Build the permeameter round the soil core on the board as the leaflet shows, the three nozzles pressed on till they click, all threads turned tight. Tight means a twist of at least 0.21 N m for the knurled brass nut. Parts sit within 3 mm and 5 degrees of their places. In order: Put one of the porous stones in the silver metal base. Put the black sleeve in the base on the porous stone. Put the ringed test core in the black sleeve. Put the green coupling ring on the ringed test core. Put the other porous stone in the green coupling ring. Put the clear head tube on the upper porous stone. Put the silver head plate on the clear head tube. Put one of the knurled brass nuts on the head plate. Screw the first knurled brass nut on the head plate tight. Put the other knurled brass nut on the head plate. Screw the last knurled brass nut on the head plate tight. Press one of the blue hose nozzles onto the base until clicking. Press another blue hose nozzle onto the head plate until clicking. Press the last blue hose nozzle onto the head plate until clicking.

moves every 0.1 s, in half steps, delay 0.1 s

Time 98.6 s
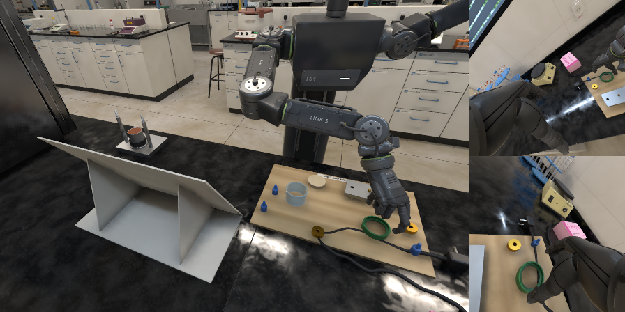C537 R581616341500600499530500405074t513496605i520582605m506582605r491534555l482533550e511568408 L644548374500600500510500599081t513510603i518411604m503410605r489410602l476412586e698511453

R492552503
R494550503
R498540502
hold
R498510502
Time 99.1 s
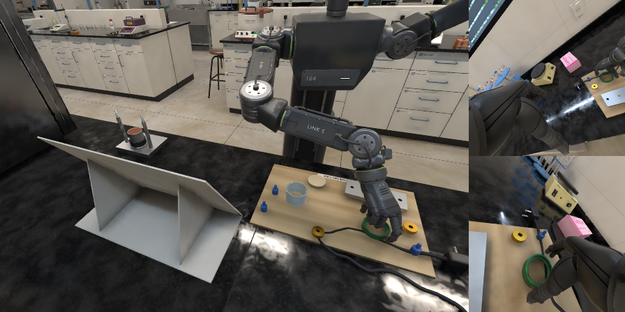C537 R580625342500600500530500405074t513496605i520582605m506582605r491534555l482533550e512572409 L644548374500600500510500599081t513510603i518411604m503410605r489410602l476412586e699511453

hold
hold
hold
Rt500502500i500497500m499497500
Rt500505500i500495500m499495500
Ri500495500m500495500
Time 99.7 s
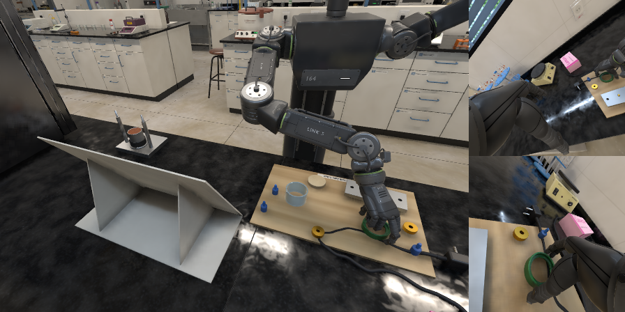C537 R580626342500600500530500405073t513496605i520582605m506582605r491534555l482533550e512573409 L644548374500600500510500599081t513510603i518411604m503410605r489410602l476412586e699511453

Rt500504500i500495500m500495500
Rt500504500i500495500m500495500
Rt500504500i500495500m500495500
Rt500504500i500495500m500495500
Rt500499500i501500500m500495500
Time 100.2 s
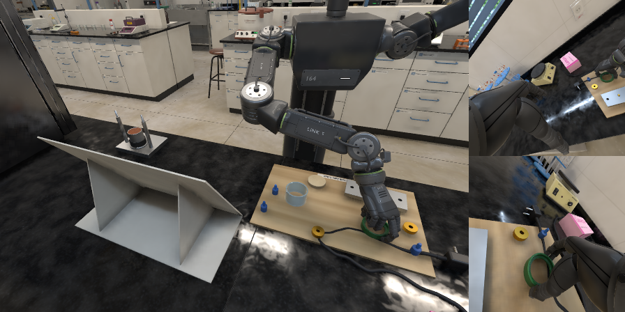C537 R580626342500600500530500405058t513503605i520574605m505573605r491534555l482533550e512573409 L644548374500600500510500599081t513510603i518411604m503410605r489410602l476412586e699511453

Rt500503500i500499500m500499500
Rt500511500i500495500m500497499r500500499l500500498
Rt500519499i499491500m500494499r500500497l501500498
Rt501520499i499491500m500492499
Rt501520499i499489500m500490499l501501498
Rm500490498r500500498
Ri499489499r500500498l500500498
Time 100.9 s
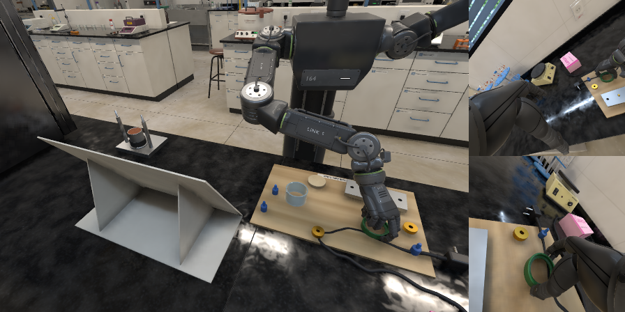C537 R580626342500600500530500405055t513505605i520572605m505572605r491534553l482533548e512573409 L644548374500600500510500599081t513510603i518411604m503410605r489410602l476412586e699511453

Rr500500498l500500498
R498498502502500500500
Rr500500498l500500498
hold
hold
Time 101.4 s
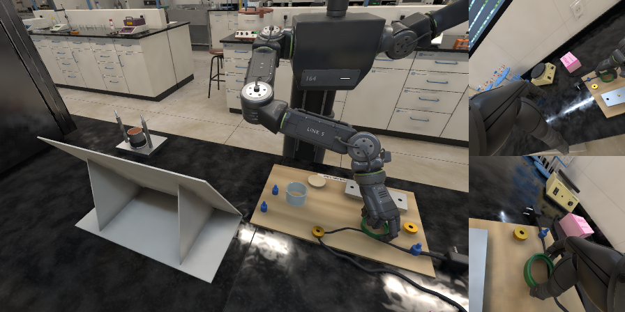C537 R580626342500600500530500405055t513504605i520572605m505571605r492534550l482533545e512573409 L644548374500600500510500599081t513510603i518411604m503410605r489410602l476412586e699511453

R493478505500502500500t502520498m500491499r500501498l500501499
R481456509
R449430521498506500500
R411416536500510500500e408458520
R377418549500512500500e379460539
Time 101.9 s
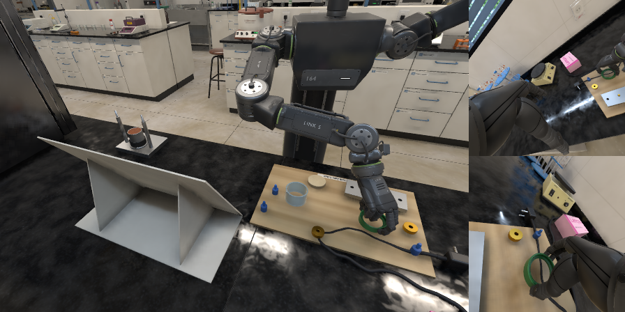C537 R576619343500600500528500404055t513504605i520572605m505571605r492535548l482534544e509570409 L644548374500600500510500599081t513510603i518411604m503410605r489410602l476412586e699511453

R352426560500514500500e367460555
R340438564502516500500e364464572
R335442567502518500500
R335446567502518502500
R335446567502518502500
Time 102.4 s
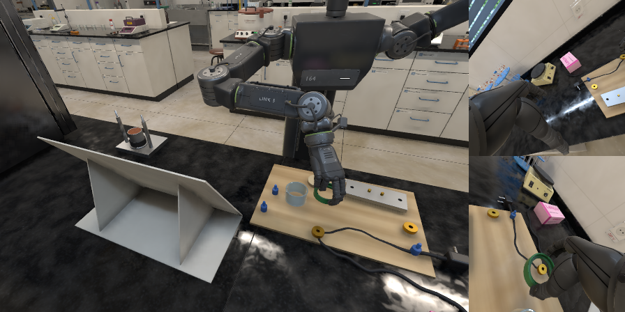C537 R547606354501600499518499402055t513504605i520572605m505571605r492535548l482534544e483563420 L644548374500600500510500599081t513510603i518411604m503410605r489410602l476412586e699511453

R333448567502518502500
R333448567502520500500
R333448569502520500500e418458628
R335448569502520500500
R336450573502520502500
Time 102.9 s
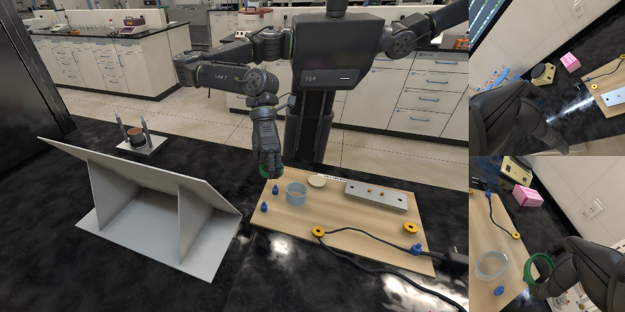C537 R514595367500600499505499400055t513504605i520572605m505571605r492535548l482534544e462557443 L644548374500600500510500599081t513510603i518411604m503410605r489410602l476412586e699511453

R337454577502520502500
R338458582502520502500
R341462588500520500500
R342468594500522500500
R344472598500522500500
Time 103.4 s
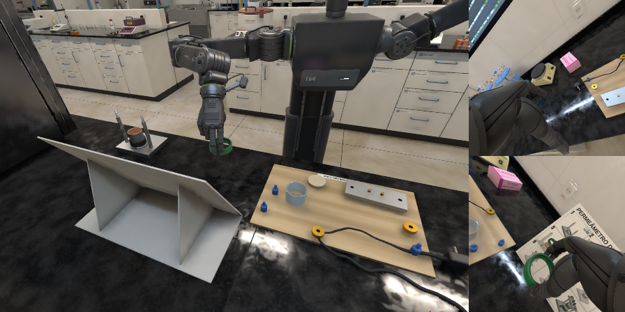C537 R482587382500600500492500400055t513504605i520572605m505571605r492535548l482534544e453551471 L644548374500600500510500599081t513510603i518411604m503410605r489410602l476412586e698511452

R347478603502522502500
R352482608502520502500
R355484612502520502500
R355486612500520500500e528488607
R357486614500518500500e530494594
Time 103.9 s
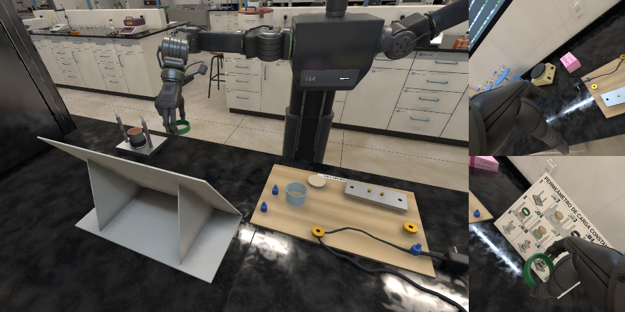C537 R452583403500600500478500403055t513504605i520572605m505571605r492535548l482534544e454546498 L644548374500600500510500599081t513510603i518411604m503410605r489410602l476412586e698511452

R357488614500518500500e530500580
R357488614500516502500e527500564
R357490614500514502500e520506545
R359496613500512502500t500520499r500501499l500501499
R365508610500510500500
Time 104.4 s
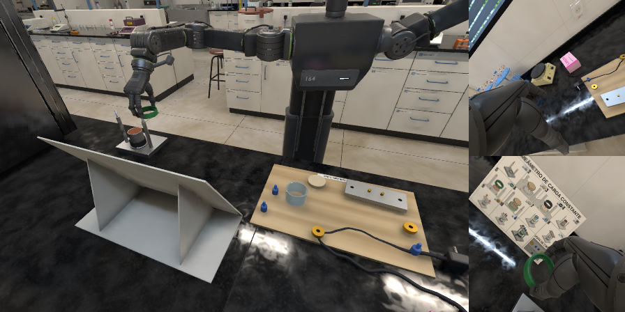C537 R423581425500600500467500406055t513504605i520572605m505571605r492535548l482534543e460546514 L644548374500600500510500599081t513510603i518411604m503410605r489410602l476412586e698511452

R379536598500510502500
R398566582
R429594559502506502500
R454606538
R477596520
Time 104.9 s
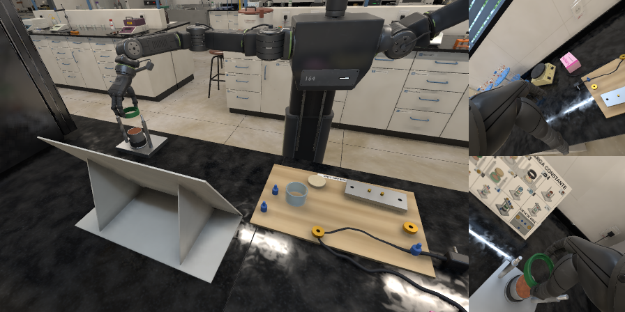C537 R402592442501600500462500407055t512504605i520572605m505571605r492535547l481535543e461548516 L644548374500600500510500599081t513510603i518411604m503410605r489410602l476412586e698511452

R490574510
R499544504
hold
hold
hold
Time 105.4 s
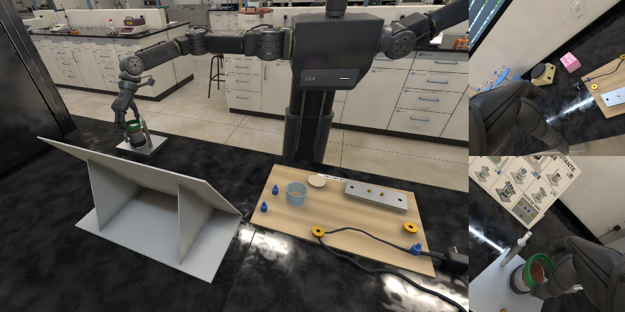C537 R399604444500600500462500408055t512504605i520572605m505571605r492535547l481535543e461551515 L644548374500600500510500599081t513510603i518411604m503410605r489410602l476412586e698511452

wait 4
R504496501t502520498r500501500
R506496501
hold
hold
hold
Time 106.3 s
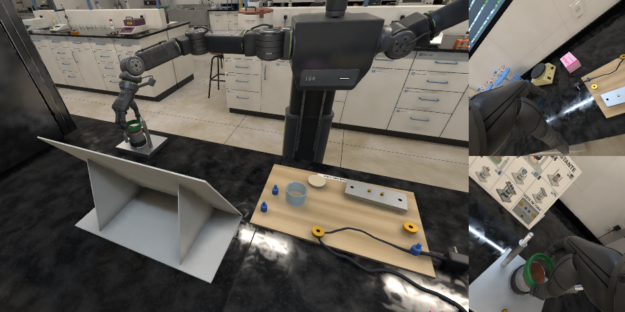C537 R400604444500600500462500408054t513504605i520572605m505571605r492536547l481535543e461551516 L644548374500600500510500599081t513510603i518411604m503410605r489410602l476412586e698511452

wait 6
R498508502
R499516504498500502500
R499522504
R501524504
R500522502
